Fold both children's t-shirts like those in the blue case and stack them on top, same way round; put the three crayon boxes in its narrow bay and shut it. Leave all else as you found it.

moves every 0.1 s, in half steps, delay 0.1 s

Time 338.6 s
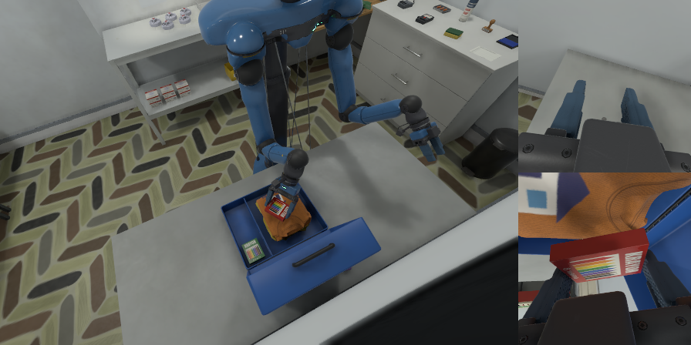C556 R491723345462578450579499439087e487725434 L657703390545557431416500445046e593721479

R405504479502530501500
R406506482503530499500
R412520487503530495500
R424536492506530492500
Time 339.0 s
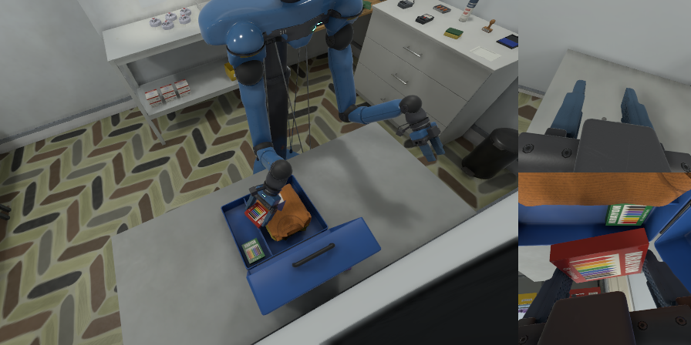C556 R473725342454579460566500425087e484724430 L657703390545557431416500445046e593721479

R434554494506530492500
R443570498506528492500
R458566501504522493500
R471550500503514495500
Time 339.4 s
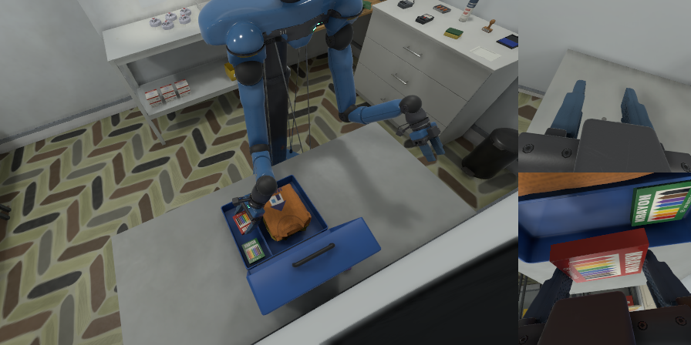C556 R459738340452584474548500412087e479723427 L657703390545557431416500445046e593721479

R484526502501508498500
R496508502
hold
R500498500
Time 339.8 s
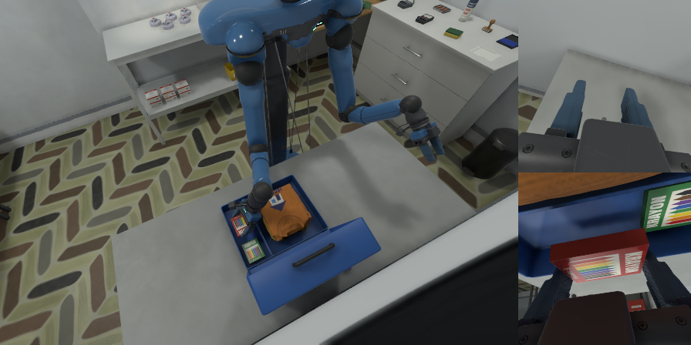C556 R456743340452584477543500410087e478723428 L657703390545557431416500445046e593721479

hold
hold
R500498500
hold
R500498500
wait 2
R499510502501500498500
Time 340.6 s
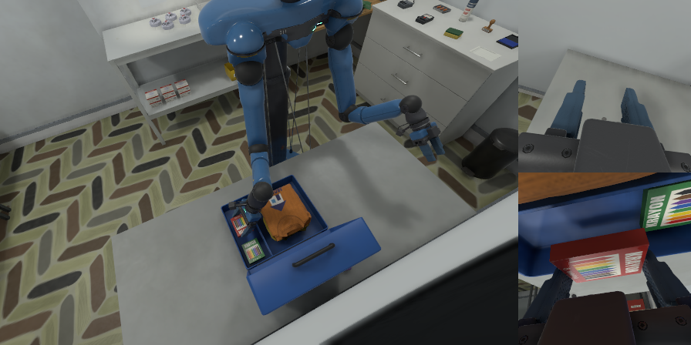C556 R456743340452584477543500410087e478723427 L657703390545557431416500445046e593721479

R499522502
R499536502499500497500
R499544502499500497500
R499538502501500498500
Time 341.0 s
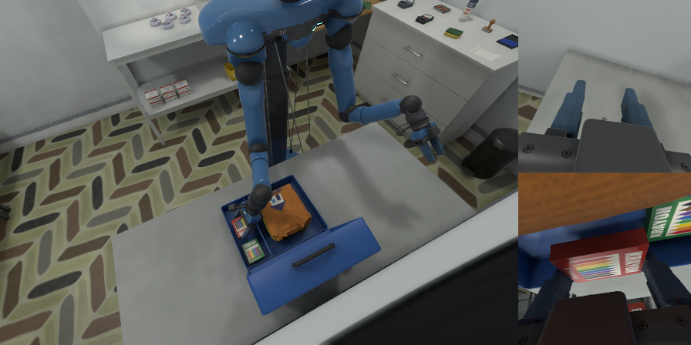C556 R456749340453585477543500410087e478724429 L657703390545557431416500445046e593721479

R499528502501500498500
R500514500
hold
hold
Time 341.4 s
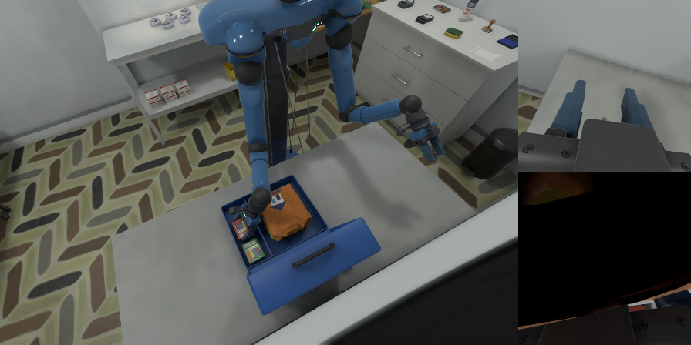C556 R456754340454586478543500410087e477724430 L657703390545557431416500445046e593721479

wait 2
R500502500
R500506500
R500510500501500498500
R500510500
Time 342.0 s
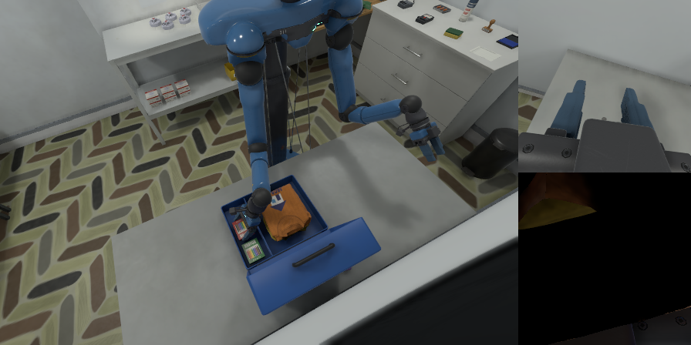C556 R456755340454586478543500410087e477724431 L657703390545557431416500445046e593721479

R500510500
R500510500
R501510498
R503506495
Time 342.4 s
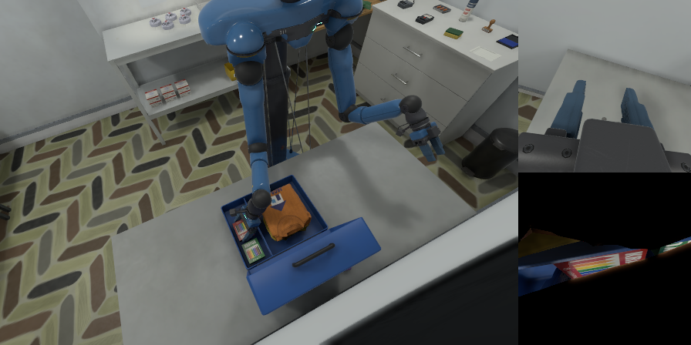C556 R456758340454586478543500410087e477725431 L657703390545557431416500445046e593721479

R506504492
R504502491
R504500491
R504500491
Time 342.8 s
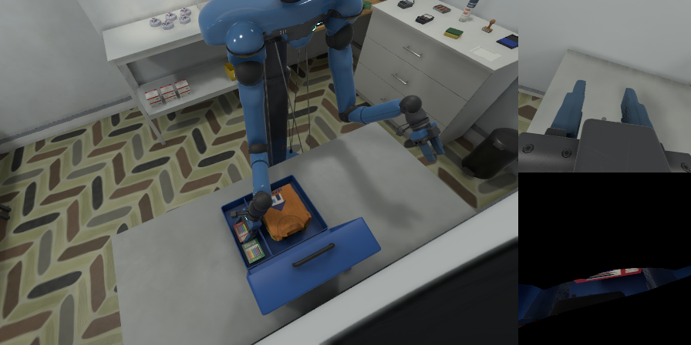C556 R457759338454586478543500410087e477724429 L657703390545557431416500445046e593721479

R505500489
R505500489
R505500489
hold
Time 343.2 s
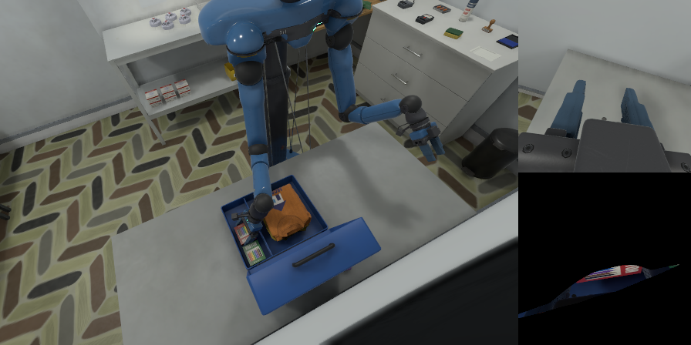C556 R458759336454586478543500410087e478723427 L657703390545557431416500445046e593721479

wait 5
R501500503
hold
hold
R500502500500500500507
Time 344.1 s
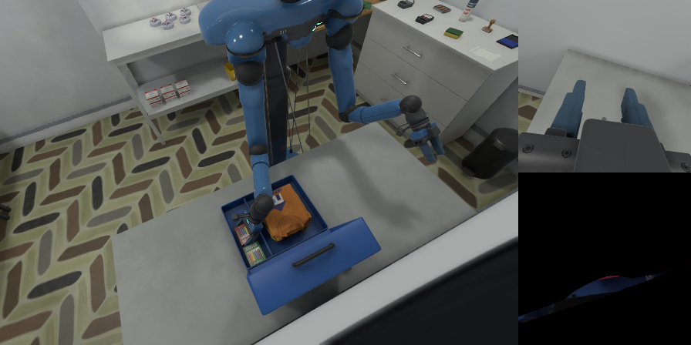C556 R458759336454586478543500410087e478723427 L657703390545557431416500445046e593721479

hold
hold
hold
hold
R500494500
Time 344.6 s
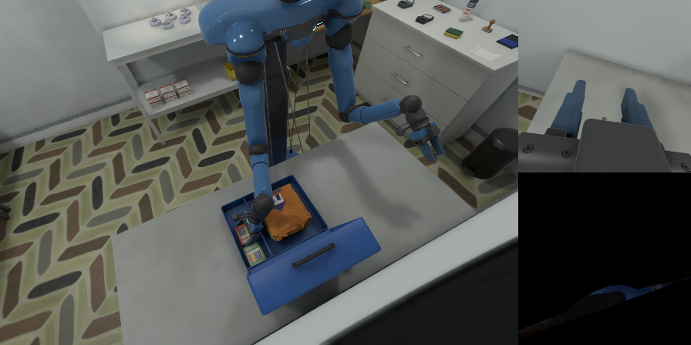C556 R458760336454586478543500410094e478723427 L657703390545557431416500445046e593721479

R500486500
R500476500
R499466502
R499474502
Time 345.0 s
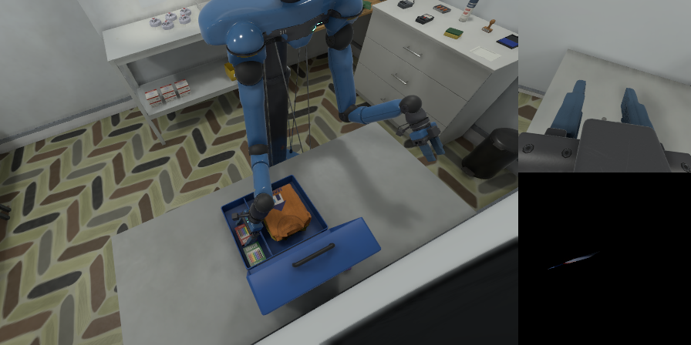C556 R458756336454586478543500410094e478723426 L657703390545557431416500445046e593721479

R500490500
hold
hold
R500476500500498500500
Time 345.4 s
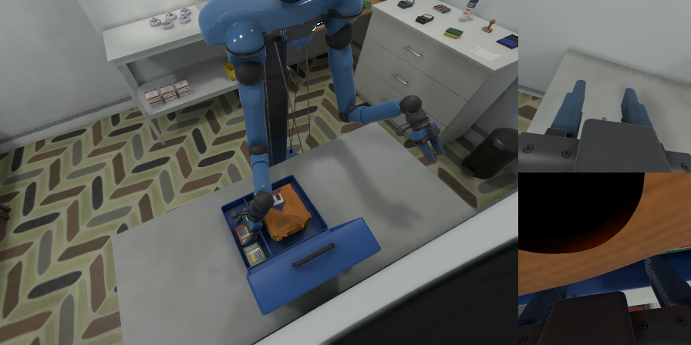C556 R458754336454586478543500410094e478723426 L657703390545557431416500445046e593721479

R499448502499496502500
R503426502498492503500
R512412503498486506500
R530414506497478508500
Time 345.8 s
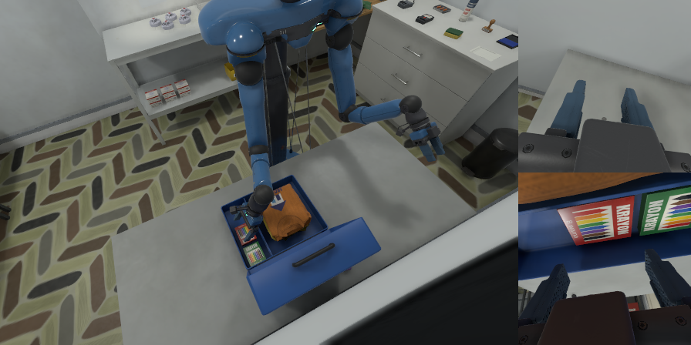C556 R459741336454585475547500412094e478722425 L657703390545557431416500445046e593721479

R552428509494472508500 L500500500
R570444511494470508500
R579458515496468507500
R581476516497468505500
